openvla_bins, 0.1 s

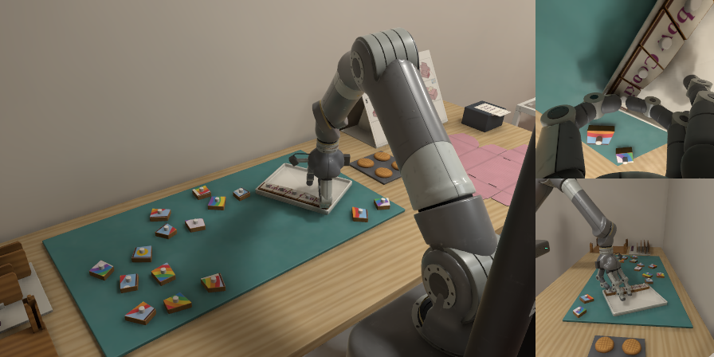R 160 60 1408, -1 82 58, 0 -58 82, 5, tips 0 -17 158, 30 95 176, 0 11 160, -30 107 171. Base. Camera 806, 0 -86 -51

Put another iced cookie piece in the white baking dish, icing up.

128 128 128 129 128 128 17 128 127 128 128 128 128 128 129 128 128 128 128 128 128 128
